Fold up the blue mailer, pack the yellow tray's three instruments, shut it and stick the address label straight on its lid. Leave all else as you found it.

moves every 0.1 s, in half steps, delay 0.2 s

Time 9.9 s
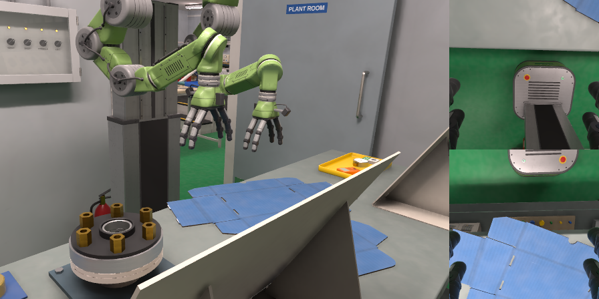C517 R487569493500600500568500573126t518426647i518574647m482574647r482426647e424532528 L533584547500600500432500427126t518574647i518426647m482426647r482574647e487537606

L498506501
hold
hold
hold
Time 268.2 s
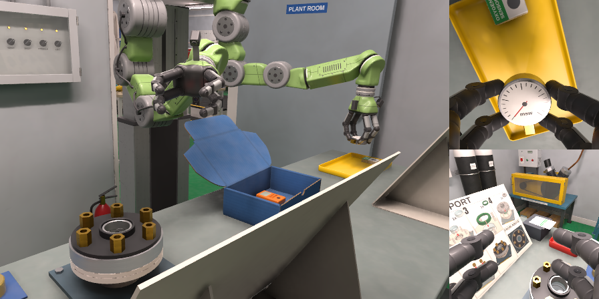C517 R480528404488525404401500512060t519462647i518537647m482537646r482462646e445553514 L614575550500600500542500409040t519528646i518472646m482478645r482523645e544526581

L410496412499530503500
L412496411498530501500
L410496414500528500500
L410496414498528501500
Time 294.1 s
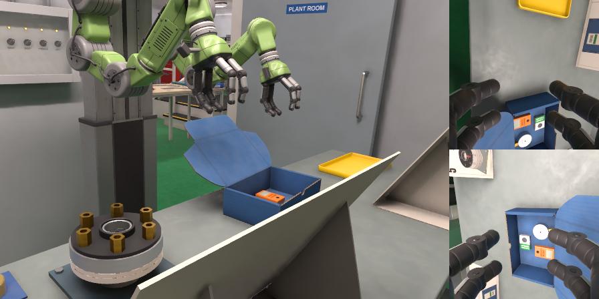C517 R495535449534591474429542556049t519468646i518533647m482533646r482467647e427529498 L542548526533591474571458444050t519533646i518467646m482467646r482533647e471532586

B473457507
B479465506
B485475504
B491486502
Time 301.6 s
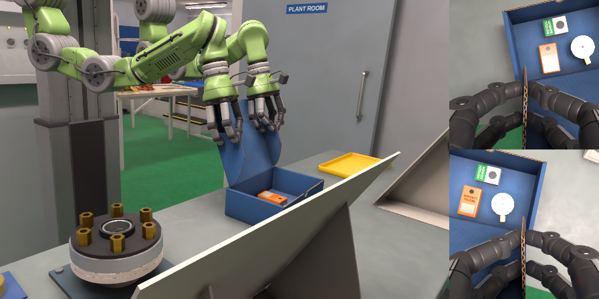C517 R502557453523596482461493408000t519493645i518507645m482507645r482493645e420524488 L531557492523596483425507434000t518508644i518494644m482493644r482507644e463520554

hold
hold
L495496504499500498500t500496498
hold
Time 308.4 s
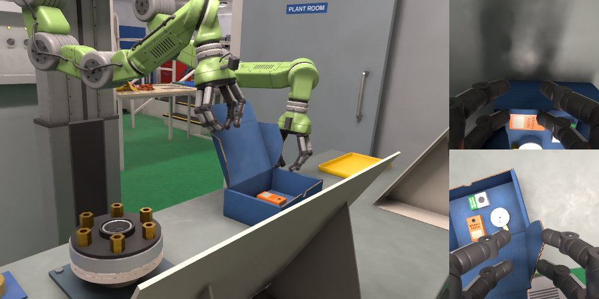C517 R498546450525595482421509439030t519479646i518525646m482521646r482479646e419522486 L545583492491599487581500441030t518523646i518477647m482477646r482522646e488517544

R468450518514544497500t500495500i500503500m500505500r500495500e486462507 Le494512500
R479464523514538497500t500497500m500503500r500497500e485464512 Le494514500
R492480537513540495500t500496500i500504500m500504500r500495500 Lr500507502
R506492555512548493500m500503500r500497500
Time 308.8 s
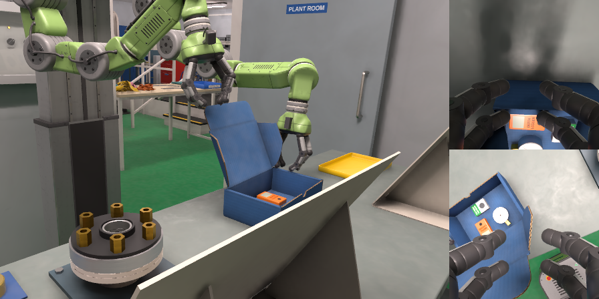C517 R490533454524596483408517466037t519474646i518526646m482526646r482474646e416517488 L545583492491599487581500441030t518523646i518477647m482477646r482522647e488517544

R519500580513560489500
R528504598516570486500 Lm500499503
R530506604518572485500
R529504600517570487500 Lm500499502
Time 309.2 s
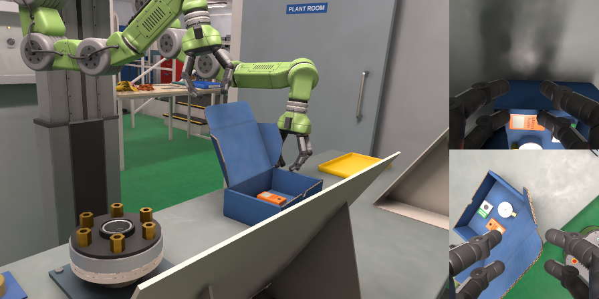C517 R490530466524596483403524501044t519470646i518530646m482530647r482470647e416515493 L545583492491599487581500441030t518523646i518477647m482477646r482522647e488518544

R522504577513556489500 Lr500507501
R516504554510540492500
R508504527507520495500
hold
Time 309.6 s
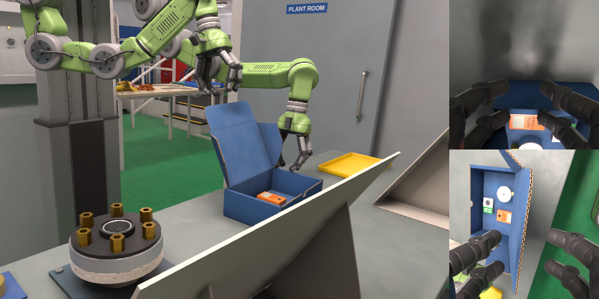C517 R496531486525595481418531548044t519470646i518530646m482530647r482470647e419518502 L545583492491599487581500441030t518523646i518477647m482477647r482523647e488517544

hold
hold
Lm500498502r500505502
hold
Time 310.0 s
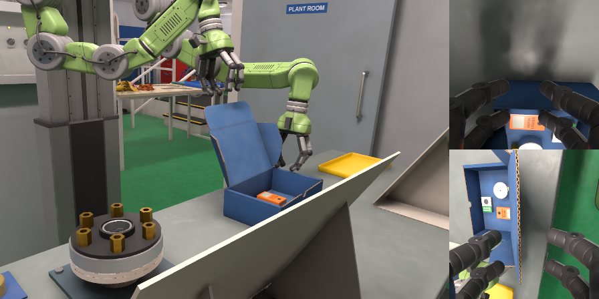C517 R497531489525595482423531556044t519470646i518530646m482530647r482470647e420518503 L545583492491599487581500441030t518523646i518477647m482477646r482524646e488518544

R502502495
R502504495 Lr500505502
hold
hold
hold
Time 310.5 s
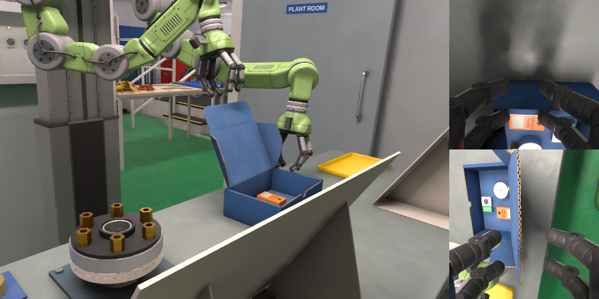C517 R497532489525595482423531555044t519470646i518530646m482530647r482470647e420518503 L545583492491599487581500441030t518523646i518477647m482477647r482523647e488518544

R510510488501502502500 Lm500499502r500505502
R519522478t500502500i500498500m500498500r500502500e512504491
R519530478t500503499i500495499m500495499r500505499e507506491
R513532484502502499500t500501500i500498500m500498500r500502500e498510494
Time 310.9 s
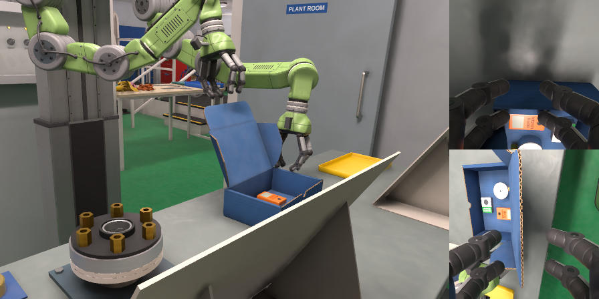C517 R499533488524595482423530556044t519470646i518530646m482530647r482470647e421519503 L545583492491599487581499442030t518523646i518477647m482477647r482523647e488518544

R509530490t500501500i500499500m500498500r500502500 Lr500505501
R507530491t500504500i500494499m500494499r500506499
R506528493t500504500i500496500m500496500r500504500
R506524493t500504501
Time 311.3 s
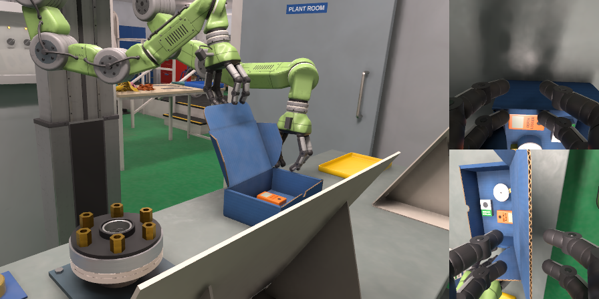C517 R501540485524596482423529557039t519472646i518527646m482527646r482473646e422520501 L545583492491599487581499442030t518523646i518477647m482477647r482523647e488518544

R502516495t500502500i500497500m500497500r500503500 Lm500499502
Rt500501500i500499500m500500501r500500501 Lr500504502
Rt500503499i500497499m500496499r500504499
Rt500502500i500499500m500498500r500502500
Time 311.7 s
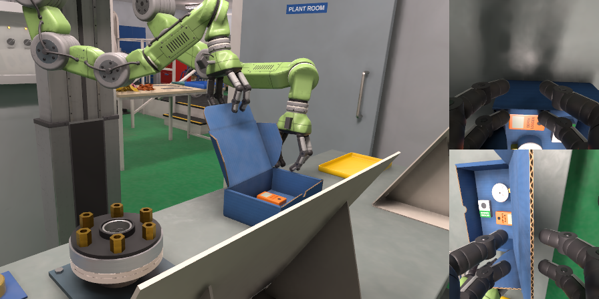C517 R502544484524595482423530557030t519477646i518523646m482522646r482478646e422523501 L545583492491599487581500442030t518523646i518477647m482477646r482523647e488518544

Ri500498500m500497499r500503499
R501500497t500504499i500493499m500493498r500507498 Lr500504501
Rt499500500i500501500m500501500r500499500
Rt500503499i500496499m500496499r500504499 Lm500500502
Rt500500501i500501501m500501502r500499502 Lr500503501
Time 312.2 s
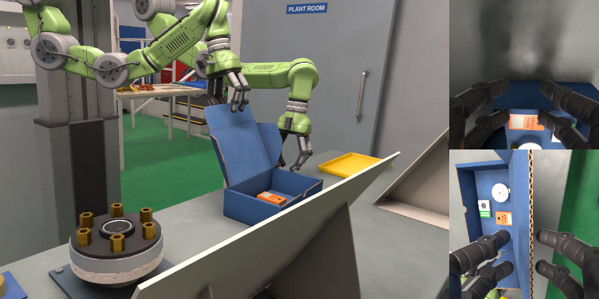C517 R502544484524595482423530557024t519480646i518519646m482518645r482482645e422524501 L545583492491599487581499442030t518523646i518477647m482477646r482523647e488518544

Rm500500501r500500501
Rt500504499i500494499m500495499r500505499
Rt500501500i500499500m500499500r500501500
Rt500504499i500495499m500494499r500506499
Rt500500501i500501501m500501501r500499501
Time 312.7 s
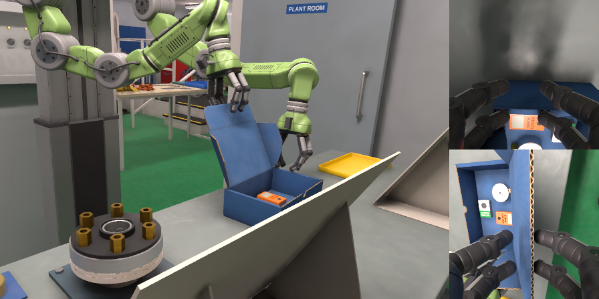C517 R502544484524595482423530557017t518483646i518516645m482515645r482485645e422524501 L545583492491599487581500442030t518523646i518477647m482477646r482523647e488518544

Ri500499500m500499500r500501500
Rt500504499i500493498m500494498r500506498
Rt500504500i500498501m500499501r500501501
Rt500502500i500499500m500498500r500502500 Lr500502501
Rt500505499i500494498m500493498r500506498
Rt500509497i500487495m500486495r500513495
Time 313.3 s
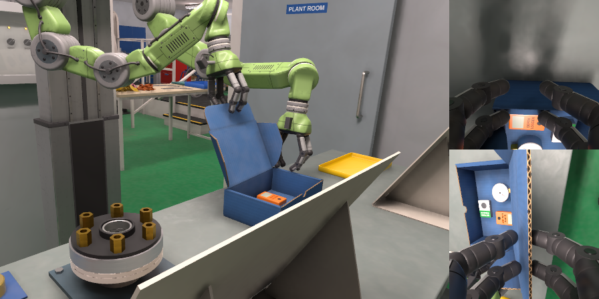C517 R502544484524595482423530557009t518487646i518512646m482512646r482488646e422524501 L545583492491599487581500442030t518523646i518477647m482477646r482523647e488518544

Rt500505498i500493497m500492497r500508497
Rt500505498i500492497m500491496r500510496
Ri500492497m500491496r500511496
hold
hold
Rr500510495
Lr500501501
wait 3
L496510500504500499500
L497498499504502499500
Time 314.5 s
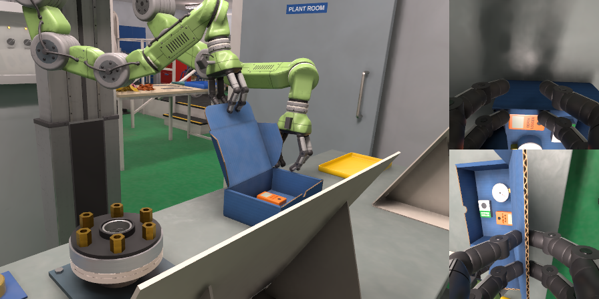C517 R502544484524595482424530557000t518492645i518507644m482507645r482493644e422524501 L545583492491599487581500442030t518523646i518477647m482477647r482523647e488518544

L495500493r500501501
Rm500490496 L491504493
Ri500491496 L488516496r500499499
L489526500r500498499
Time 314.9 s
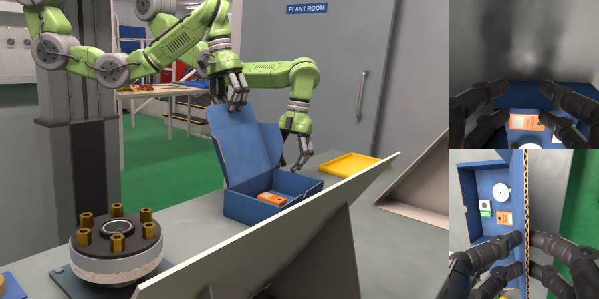C517 R503544484524595482424530557000t518492645i518507644m482507645r482492644e422524501 L545582491491599489580500441030t518523646i518477647m482477648r482524648e488517543

L489528500m500499500
Rr500511495 Lm500499501
Lm500499501r500498500
hold
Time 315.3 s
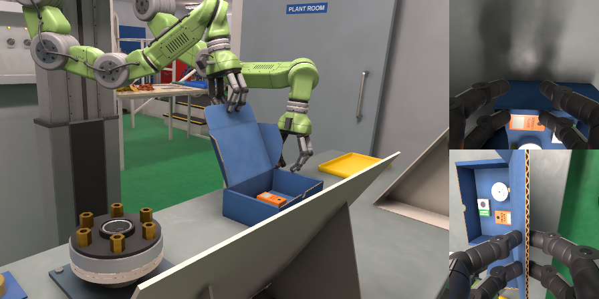C517 R502544484524595482424530557000t518492645i518507644m482507645r482492645e422524501 L545583491492599488580499440030t518523646i518477647m482478646r482524647e488517543

R499500498501498502500t500503499i500493497m500493496r500509496 Lr500498500
R501500497509500514500t500501499i500495498m500495497r500507497 Lr500498500
R505502496520500525500t500500499i500497499m500497498r500505498e535440480 Lm500500502e493512498
R508502493524502531500t500499500i500498499m500498499r500504499 Lr500497500
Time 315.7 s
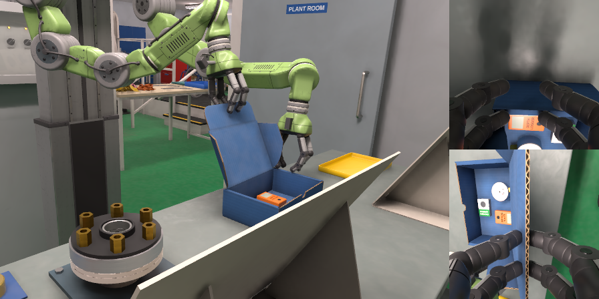C517 R502544484523596483423529557000t518492645i518507644m482507645r482492645e422523501 L545583490492599488580499440030t518523646i518477647m482477646r482524646e488517543

R506504493525502533500t500499501i500498499m500498499r500503499e545412472 Le493512498
R507508491524500531500t500498501e547416472 Le494514500
R510510488524500530500t500499500i500499499m500498499r500501500 Lm500499503r500496501
R515516484521500528500
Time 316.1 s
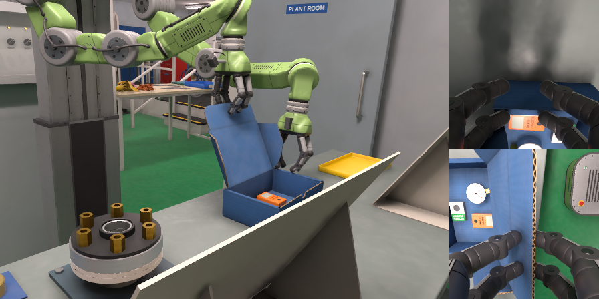C517 R503544484501600499420501561003t519490645i518509645m482509645r482492644e430509496 L545583490492599488580499440030t518523646i518477647m482477646r482524646e488518543

R518520480521500527500i500498499m500497499
R517522483516500520500m500497499e553452472
R512518485511500511500i500497499r500501500
hold
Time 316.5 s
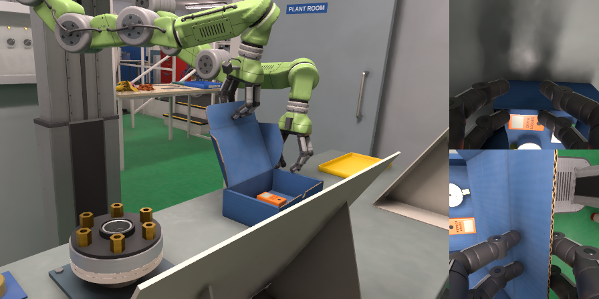C517 R506547482480597514423476559006t519490645i518512645m482511646r482491644e442495490 L545583490492599487580499441030t518523646i518477647m482477647r482523647e488518543

Lr500497500
hold
R499500496500500500500 L499500498500500500500
Lr500497499
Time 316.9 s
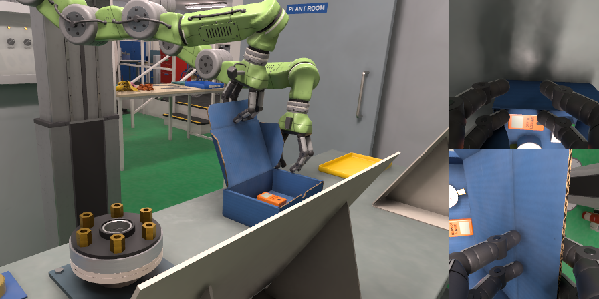C517 R507548481478596517424472558006t519490645i518512645m482511646r482491645e446491487 L545583490491599487580499441030t518523646i518477647m482477647r482523647e488518543

hold
Lr500502500
Lm500501500
Lm500501499
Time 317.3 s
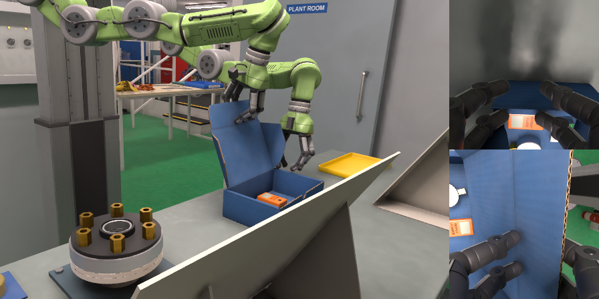C517 R507548480477596518424471558006t519490645i518511645m482511646r482491645e446491487 L546582490491599487580500440030t518523646i518477647m482476648r482520646e488518543

R494500502m500497499
R496504501 L494504500
R496514501501500504500 L490510502504500499500
R494524502504498505500 L486516503503498497500
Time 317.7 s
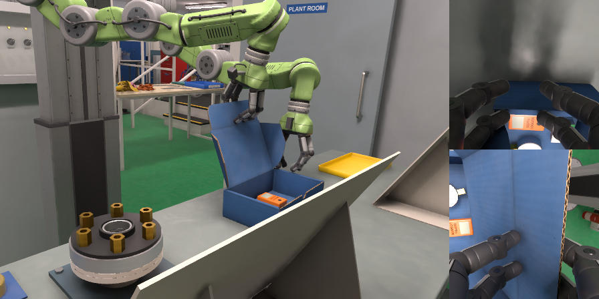C517 R507548480478596517424472558006t519490645i518511645m482511646r482491645e446491487 L546583490491599487580500440030t518523646i518477647m482477647r482522647e488518543

R496530500 L485522506m500499500
R497530497 L485526506
Rr500498502 L486528503
R499518496t500500501i500495499 Lm500495502
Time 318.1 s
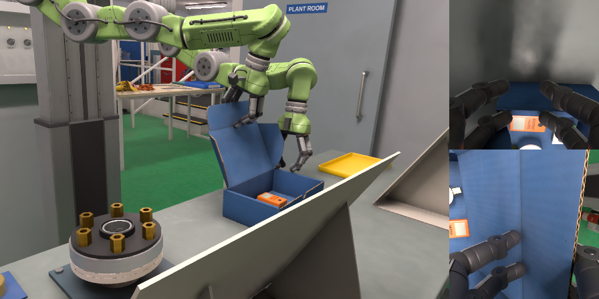C517 R507552481476595519424469557007t519490645i518513646m482512646r482495642e447492487 L545583491494599487581498441030t518523646i518477647m482480645r482525646e487520543

Ri500495499 L490526502m500494502r500496500
L492526501506500504500m500493503r500495500
Lm500492503r500494500
R499516496499500503500 Lm500491503
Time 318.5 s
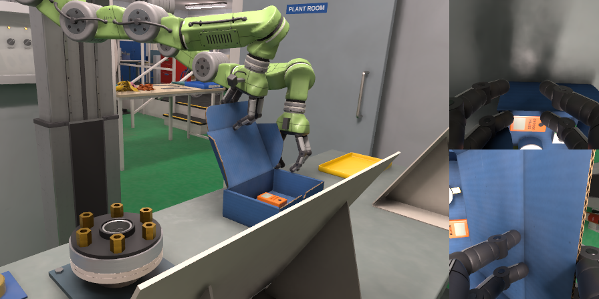C517 R507552481476595519424470557009t519490646i518514646m482514646r482497642e447493487 L544583491494599486581497441030t518523646i518477647m482481645r482526646e486520544

Lm500491504r500493501
Lm500490504
R503502497500500500500 L501502497500500500500m500490504
Lm500489504r500493500
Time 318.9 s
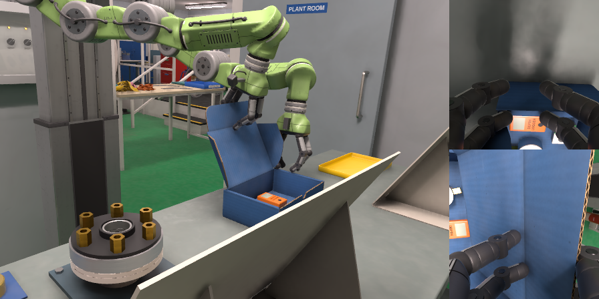C517 R507552481476595518424470558009t519490646i518514646m482514646r482497641e447493487 L545583491494599487581497441030t518523646i518477647m482480645r482525647e487520543

hold
Lr500502499
Lm500492502r500504500
R494508502 Lm500492502
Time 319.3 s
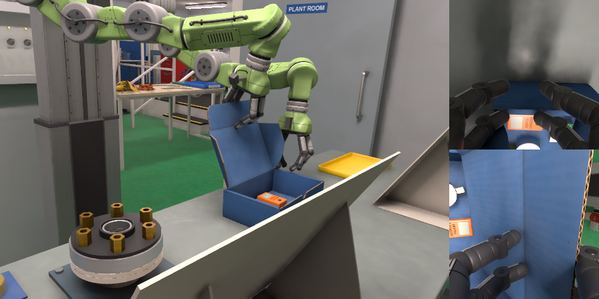C517 R508552480477596518424471558008t519490646i518514646m482513646r482497642e447493487 L546582490494599486581497441030t518523646i518477647m482476647r482518647e487520544

hold
R496510501 L494508500
R496518500501500504500 L490520502503500503500
R493526498502498506500 L484532504506500504500
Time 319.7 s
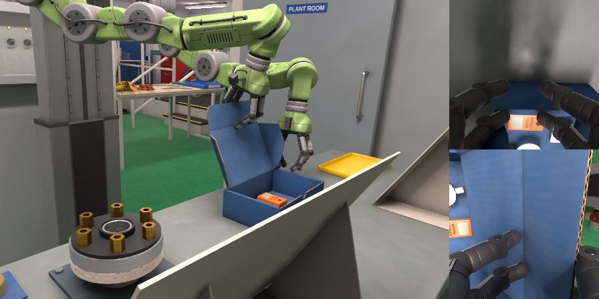C517 R508552480477596518424471558008t519490646i518514646m482513646r482496642e447493487 L546582490494599487581497441030t518523646i518477647m482477647r482522647e487520544

R495528498 L485532506m500491502
R497524497500500504500 L487532505
R500520494 Lm500488503
Lm500487503
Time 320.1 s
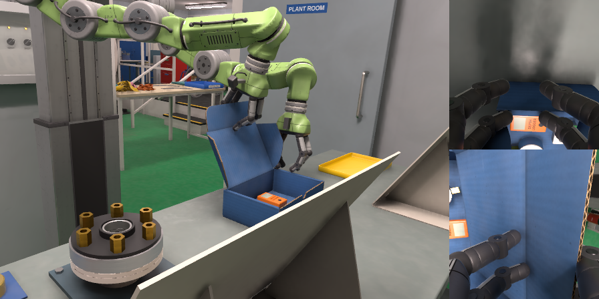C517 R507553481476595519424469557009t519490646i518515646m482514646r482499641e448492487 L545583491493599487581498441030t518523646i518477647m482481645r482525646e487519543

L490530502m500486504r500497501
Lm500485504
hold
Lm500485504r500497501
Lm500484504
hold
Lm500483505
Lr500497501
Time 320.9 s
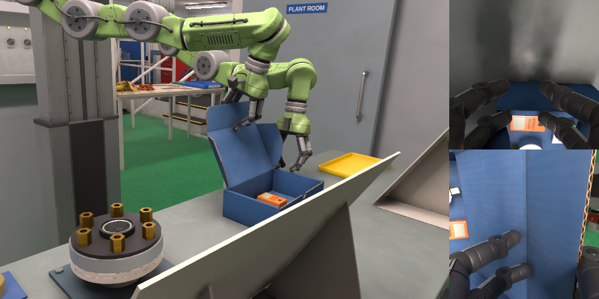C517 R507553481476595519424469558009t519490646i518515646m482515646r482499640e448492487 L545583491493599487581498441030t518523646i518477647m482479646r482523647e487519543

Lm500483505
Lm500482504r500497500
hold
Lm500481504
hold
Lm500480504
hold
hold
Lm500479505
hold
Lm500478505
hold
hold
Lm500477505
hold
Lm500476505
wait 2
Lm500475504
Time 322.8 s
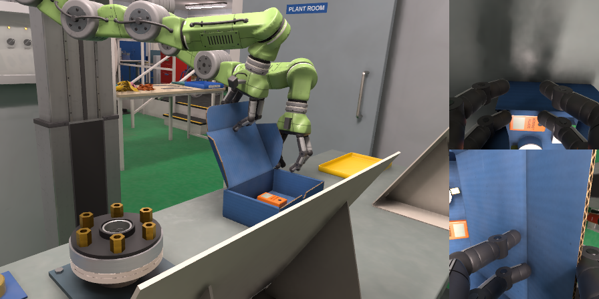C517 R507553481475595519424469558009t519490646i518515646m482515646r482500640e448492486 L545583490493599487581498441030t518523646i518477647m482479646r482523647e488519543

L486532503505502502500m500474504
hold
L486532503505500502500
Lm500474504
Lm500473504
Lr500498500
hold
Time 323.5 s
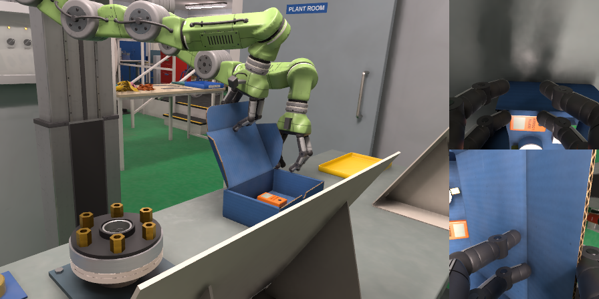C517 R507553481475595519424469558009t519490646i518515646m482515646r482500640e448492486 L545583490492599488581499441030t518523646i518477647m482478646r482522647e488518543

Lm500472504
Lr500499500
hold
hold
Lm500471504
hold
hold
Lm500470504
Lr500499500
Lr500500501
Lr500501500
hold
hold
Lm500469504
hold
hold
Lr500501501
Lm500468504
hold
Lm500468503
hold
hold
Lm500468503r500502501
hold
hold
Lr500503501
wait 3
Lr500504501
hold
hold
R495506498497498497500r500492505
R490494502493498494500t500498500i500496499m500496499r500489505 Lr500504502
